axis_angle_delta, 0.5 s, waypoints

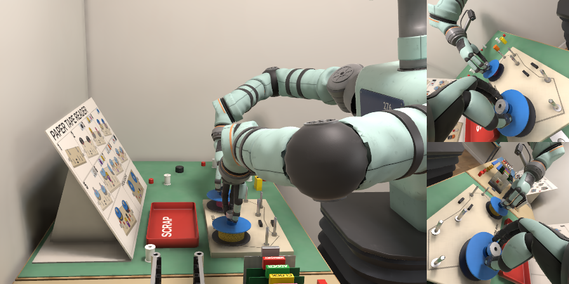R 410 -185 74, 0 -1 -100, 26 97 -1, 28, tips 11 19 104, 18 60 106, 3 59 105. L 410 -13 75, 0 1 -100, -10 99 1, 28, tips 13 -19 104, 17 -59 105, 3 -59 105. Base. Camera 530 802 438, -9 -97 -25, -100 8 3

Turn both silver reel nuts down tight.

right position: 0.0 0.1 0.1; rotation: 0.01 0.00 1.00 60.5; gripper: 2.2; thumb: 0.2 0.5 0.0; index: -0.1 -0.5 0.0; middle: 0.0 -0.4 0.1
left position: 0.0 -0.2 0.1; rotation: -0.01 -0.01 1.00 60.1; gripper: 2.3; thumb: 0.0 -0.5 0.0; index: 0.1 0.3 0.0; middle: 0.0 0.4 0.0
base: 0.0 0.0 0.0
